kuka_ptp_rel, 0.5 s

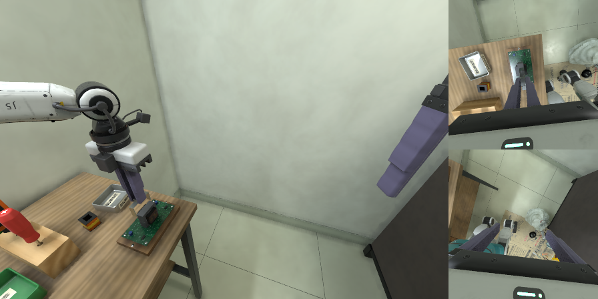R joints -8 133 37 109 138 -95 39, 337 -285 1156, 0 0 -100, 0 -100 0, 128. L joints 124 46 -123 101 -69 79 31, 464 250 969, 1 0 -100, -28 -96 0, 13. Torso joints 333. Base. Camera 159 4 1323, 84 4 -54, 4 -100 0

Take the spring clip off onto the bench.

R: PTP_REL {A1 -0.17, A2 0.05, A3 -0.03, A4 -0.01, A5 -0.06, A6 0.13, A7 -0.02}
L: PTP_REL {A1 2.46, A2 11.92, A3 -1.13, A4 22.27, A5 -6.77, A6 -0.70, A7 12.01}
L: GRIP(0.3)
